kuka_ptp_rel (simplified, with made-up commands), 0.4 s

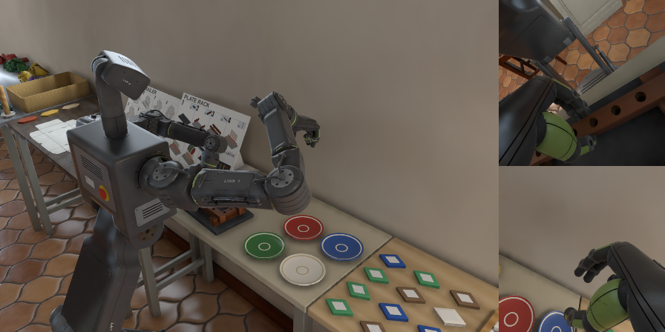R joints 115 69 -89 121 -109 80 -123, 476 -287 345, 17 -1 -98, 98 -8 17, 44, tips 15 17 124, 24 76 126, 6 77 125, -10 40 66, -21 39 60. L joints 71 26 -88 102 101 -96 -104, 327 78 56, 11 1 -99, 99 -3 11, 20, tips 15 -28 125, 24 -62 126, 6 -63 125, -10 -43 56, -22 -41 51. Torso joints 470. Base. Camera -494 -1107 998, 59 64 -49, 73 -69 -3

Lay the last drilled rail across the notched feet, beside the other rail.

R: PTP_REL {A1 0.02, A2 0.04, A3 0.01, A4 0.06, A5 0.01, A6 0.01, A7 0.01}
R: GRIP(44.2)
L: PTP_REL {A1 -0.25, A2 -0.33, A3 -0.11, A4 -0.35, A5 -0.29, A6 0.16, A7 -0.05}
L: GRIP(5.1)
L: SET_middle({middle_x 0.5, middle_y -1.3, middle_z 1.1})
